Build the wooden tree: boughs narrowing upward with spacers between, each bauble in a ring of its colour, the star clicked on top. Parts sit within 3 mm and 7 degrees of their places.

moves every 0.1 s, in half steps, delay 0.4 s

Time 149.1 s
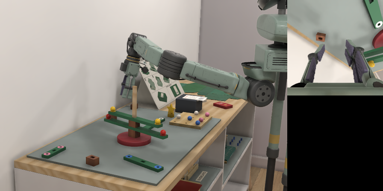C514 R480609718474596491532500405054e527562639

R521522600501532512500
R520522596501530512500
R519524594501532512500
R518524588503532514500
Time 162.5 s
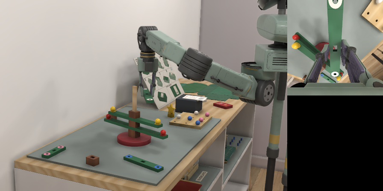C514 R504594674500600500598500518029e547552597

R473458434498464500500
R474472438498464500500
R475486446500464502500
R483500463500468502500
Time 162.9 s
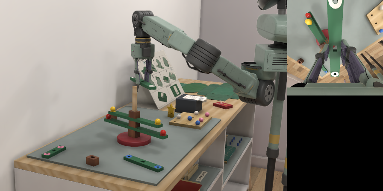C514 R498579661501600500590499544029e553545595

R491508479500472502500
R496508493500484502500
hold
hold
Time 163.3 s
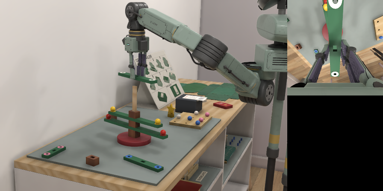C514 R493574649501600500574500567029e557543593

R500500500
hold
R500504500498500498500
R500508500
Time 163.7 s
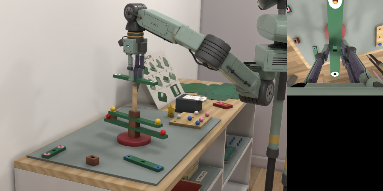C514 R492575647500600500567500574029e558543592

R498510500
R500510500
R500510500
R500510500
R500510500
R500510500
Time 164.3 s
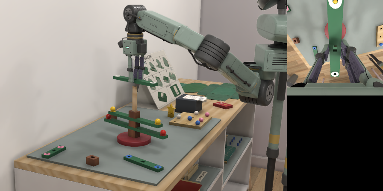C514 R492577647500600499567500574029e557544592

R500510500
R500510500
R500510500
R500510500
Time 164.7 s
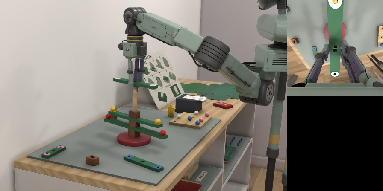C514 R492580647500600499567500574029e557545591

R500508500
hold
hold
hold
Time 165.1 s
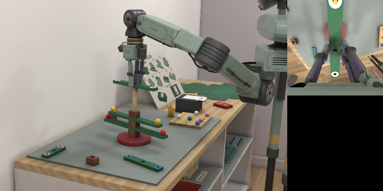C514 R492582647500600499567500574029e557546590

R500514500
R500532500
R500548500
R500556500
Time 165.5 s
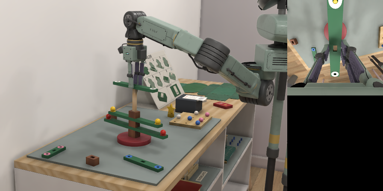C514 R492582647500600499567500574029e557546590

R500560500
R500560500
R500550500
R500540500
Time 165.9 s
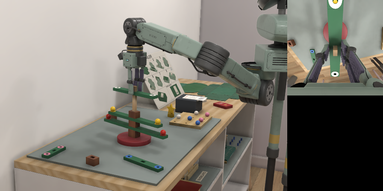C514 R492592647500600499567500574029e557550588

R500530500
R500520500
hold
R500502500500498500510
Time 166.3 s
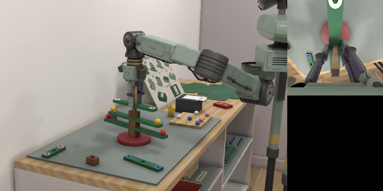C514 R492604647500600499567500574029e556555585

hold
hold
hold
hold
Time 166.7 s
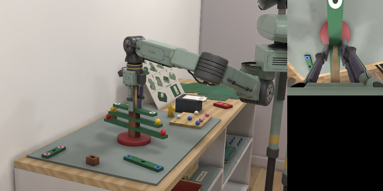C514 R492606647500600499566500575030e556556585

hold
R498474500500504500500
R494452510502508502500
R487456540502512502500
R483474570500516502500
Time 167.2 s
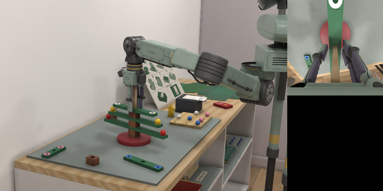C514 R492606647500600499566500575039e556556585

R505498585500512502500
R535514588500508500494
R556520582
R563522580
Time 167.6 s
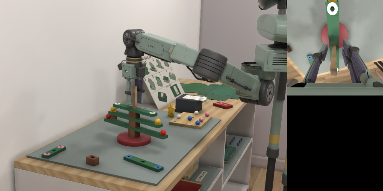C514 R490598653500600500571500570039e552553591

R569526579502502500500e475520518
R571528576e466538520
R568530571
R569532570
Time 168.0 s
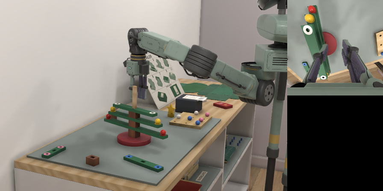C514 R498601671499600500575501566033e547551597

R572532572
R571534570e472502549
R571536570500500498500e459532555
R571536568e460534558
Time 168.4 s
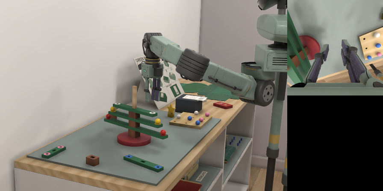C514 R514607688499600500576500566033e541555603

R569538566500502500500e469514562
R564540563500502500500
R550540548
R529536528
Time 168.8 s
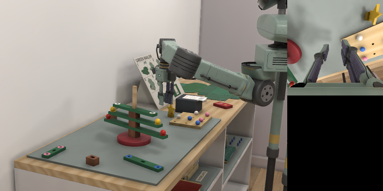C514 R530615704500600500576500565033e534559615

R513520511
hold
hold
hold
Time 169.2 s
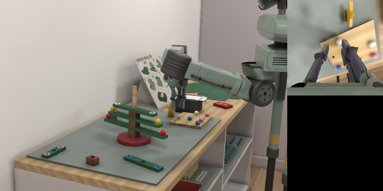C514 R542624715500600499576501565033e529560627

R500518500
R500534500
R500538500
R500532500500500500477
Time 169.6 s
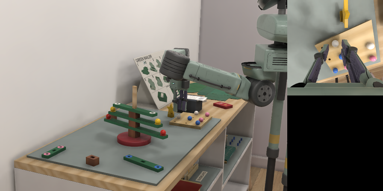C514 R543625716500600500576500565033e529561627

R500522500
R500512500
hold
hold
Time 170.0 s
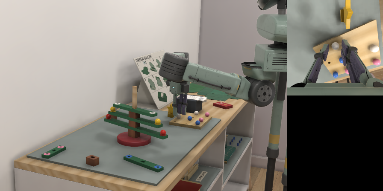C514 R543632716500600500576500565033e528564628

hold
hold
hold
R500474498
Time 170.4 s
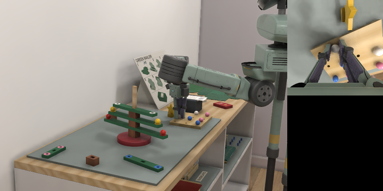C514 R543634716500600500576500565020e528564628

R499448494500502500500
R489434470500506500500
R476434442500508500500
R469444419500508498500
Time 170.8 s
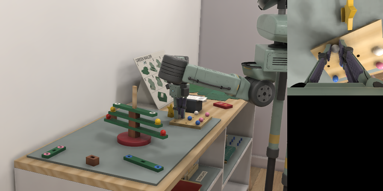C514 R543634716500600500576500565019e528563627

R467458411500506498500e537504411
R464464406500506500500e542512413
R462466406498506500500e543514418
R464468406498506498500
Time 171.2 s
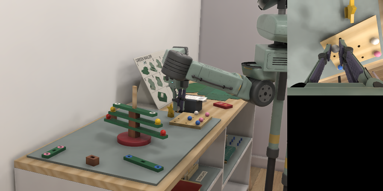C514 R539620707500600501579500561019e534559615

R464468404498506498500
R464470406498506500500
R462470404498506500500e560492441
R462468404498506500500e566480446
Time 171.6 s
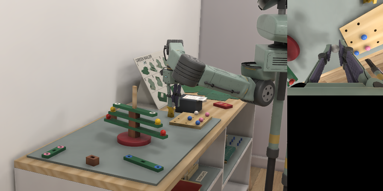C514 R532611687500600501582500558019e544562595

R464466406500506500500e559490454
R464468406500506500500e559484462
R464470406498506500500e557476471
R462470404498506500500e550484474
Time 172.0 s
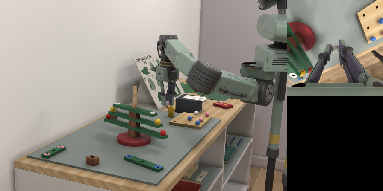C514 R523605666500600500584500554019e557562582

R465476410498508500500
R473490426498508500500e529496485
R481504453498506500500e527484492
R491506478e516484498
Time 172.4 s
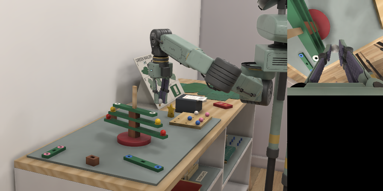C514 R515597645500600500587500550019e569559574

hold
R500500500
hold
R500500500
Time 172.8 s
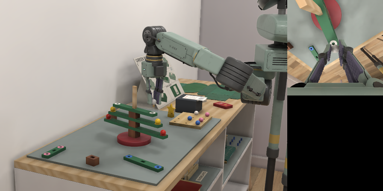C514 R510596631500600500589500545019e574557572

hold
R500506500
R498516502
R498522502502502500500
R500520502
R500516500
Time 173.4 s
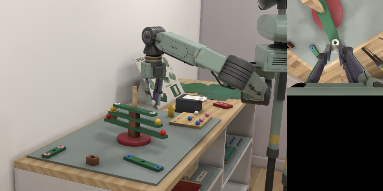C514 R510596631500600500589500545019e574557572

R500514500
R500514500
R500514500
R500510500
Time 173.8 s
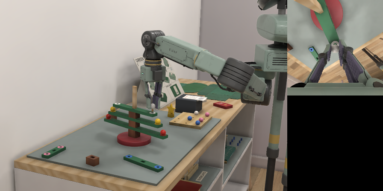C514 R510600631500600500590499544019e574559571

hold
R500502500
hold
hold
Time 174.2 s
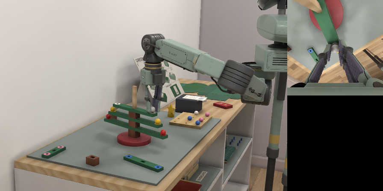C514 R510603631500600500590500544019e574561571

R500498500500500500510
hold
R500500500
hold
hold
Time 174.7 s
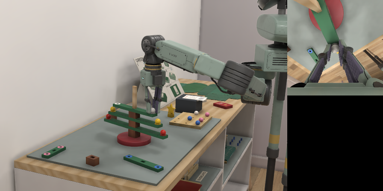C514 R510603631500600500590500544019e574561571

hold
hold
hold
R500476502
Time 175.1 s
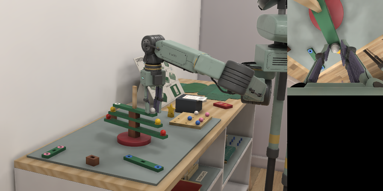C514 R510603631500600500590500544029e574561571

R507454511500502500500
R524462542498506500500
R539482573500508500500
R547502590500508500500
R547516590500508500504
R549522589500506500500
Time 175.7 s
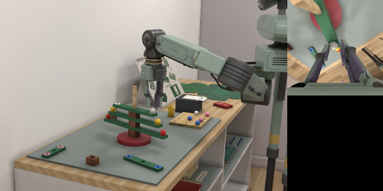C514 R512597635500600500590500543029e573557572

R549524589502506500500
R549524589502506500500
R549526589502506498500e438512543
R547526590e432516551
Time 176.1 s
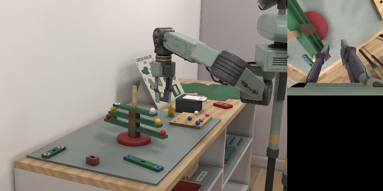C514 R523599655500600499593501538033e567553578

R547526590502504500500e438504559
R550524591500506500500e431512567
R549524589500506500500e433514575
R547526590502506500500e441506581
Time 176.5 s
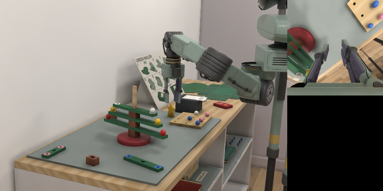C514 R533605674500600500594500534033e555553588

R547524590502506500500e441516590
R549524587502506500500e446518595
R547526588502506500500e459504598
R549526589502506500500e468498604
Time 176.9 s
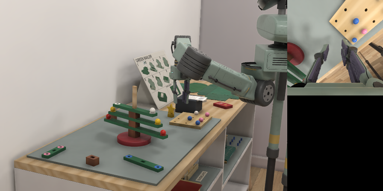C514 R544610695500600499596500530033e541554605

R549526589502506500500e466526610
R547530590502506500500e470534611
R542534583502506500500e484520602
R532534558500506502500e492514574
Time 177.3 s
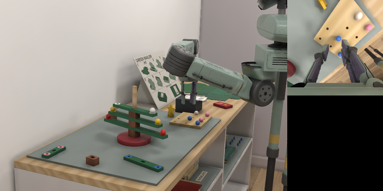C514 R555616714500600499597500525033e531556627

R521530536502506502500e496514544
R508518517502504500500e500504518
Re501500504
hold
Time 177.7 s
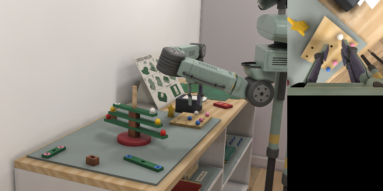C514 R565623731500600499598500521033e527561650

hold
R500516500
R500534498
R500540498
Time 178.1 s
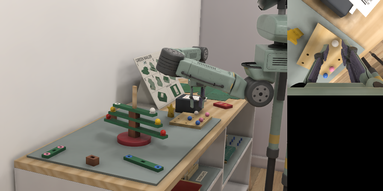C514 R566625733500600500598500519033e527562652

R500534500500500500478
R500522500
R500510500
hold
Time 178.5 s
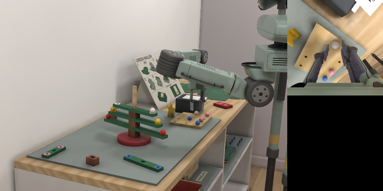C514 R566631733500600500598500519033e526564652

hold
hold
hold
hold
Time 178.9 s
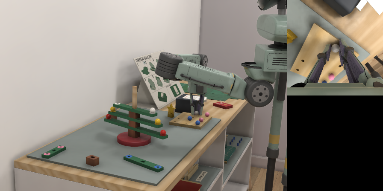C514 R566634733500600500598500519020e526566653

R500476498
R495450495
R473436480500502500500
R448438461
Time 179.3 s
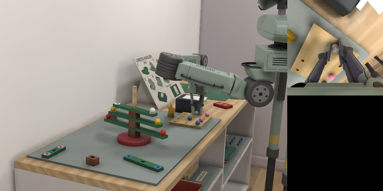C514 R566634733500600500598500519019e526566653

R430450446500502500500
R423462440500502500500
R418468439
R421472440498502500500
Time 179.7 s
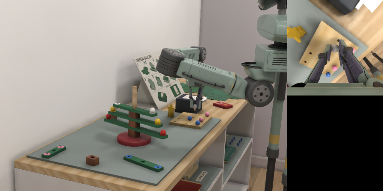C514 R560622728500600500598500518019e527561644

R420474438e513512433
R418474437
R418474439500502500500
R419476441
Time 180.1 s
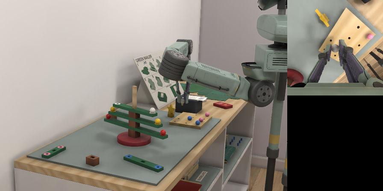C514 R543614715500600501599499517019e529562626

R418476439
R418474437498502502500e524484460
R421474440e527468467
R420474438e521478475
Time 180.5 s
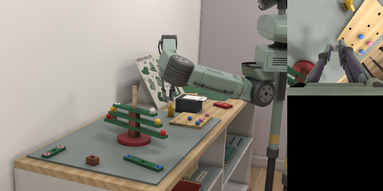C514 R524608702501600501599499515019e533564613

R420474438500502500500
R418474439
R418474439
R418476437498502502500
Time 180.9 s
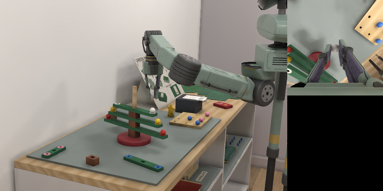C514 R506602688500600500599500514019e538561605

R420478438
R423482442
R438494453498502502500
R458506469
